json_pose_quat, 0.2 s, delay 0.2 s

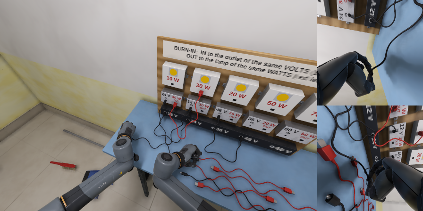R 417 -171 65, -12 -69 -72, 92 -35 19, 1, tips 17 33 107, 25 57 109, 6 44 66, -13 42 58. L 559 205 72, 41 55 -72, -89 41 -20, 2, tips 17 -32 107, 25 -57 109, 6 -45 66, -13 -42 58. Base. Camera 128 4 726, 70 2 -72, 3 -100 0
{"right": {"position": [0.417, -0.171, 0.065], "rotation": [0.279, 0.782, 0.498, -0.251], "gripper": 0.001, "thumb": [0.017, 0.033, 0.107], "index": [0.025, 0.057, 0.109], "middle": [0.006, 0.044, 0.066], "ring": [-0.013, 0.042, 0.058]}, "left": {"position": [0.559, 0.205, 0.072], "rotation": [0.353, -0.532, 0.761, 0.116], "gripper": 0.002, "thumb": [0.017, -0.032, 0.107], "index": [0.025, -0.057, 0.109], "middle": [0.006, -0.045, 0.066], "ring": [-0.013, -0.042, 0.058]}, "base": [0.000, 0.000, 0.000]}

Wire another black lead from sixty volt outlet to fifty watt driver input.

{"right": {"position": [0.415, -0.156, 0.111], "rotation": [0.305, 0.705, 0.607, -0.205], "gripper": 0.000, "thumb": [0.018, 0.037, 0.106], "index": [0.025, 0.052, 0.107], "middle": [0.006, 0.045, 0.065]}, "left": {"position": [0.505, 0.161, 0.107], "rotation": [0.355, -0.453, 0.814, 0.080], "gripper": 0.000, "thumb": [0.018, -0.039, 0.105], "index": [0.024, -0.050, 0.105], "middle": [0.006, -0.045, 0.064], "ring": [-0.013, -0.043, 0.056]}}
